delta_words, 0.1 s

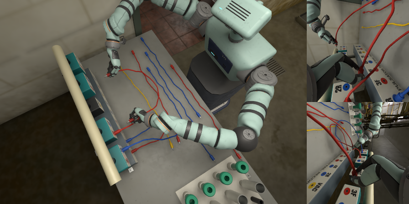R -215 666 378, -54 74 -40, 49 -10 -86, 2, tips 13 29 104, 13 50 105, 6 38 53. L -113 751 177, -61 74 -27, 50 10 -86, 2, tips 12 -30 104, 13 -51 105, 6 -38 53. Base. Camera 912, -2 94 34, 100 2 0

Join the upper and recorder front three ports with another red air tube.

R left 7 down 12 near 3 tipaway 0 close 2t503522490i504479491m500500500 L left 5 down 44 near 3 tipaway 0 close 2t504479491i504521491m500500500 B500500500
